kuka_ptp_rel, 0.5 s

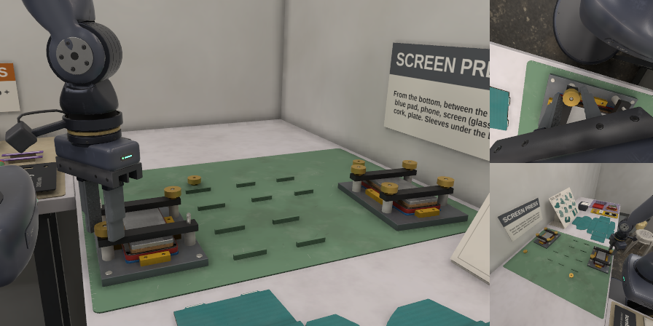R joints 22 23 134 0 23 125, 266 -82 60, 0 0 -100, -54 84 0, 33. Torso joints 523. Base. Camera 236 -635 320, 37 88 -31, 92 -38 1

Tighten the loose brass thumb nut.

PTP_REL {A1 0.04, A2 -0.04, A3 -0.02, A4 -0.03, A5 0.06, A6 -64.04}
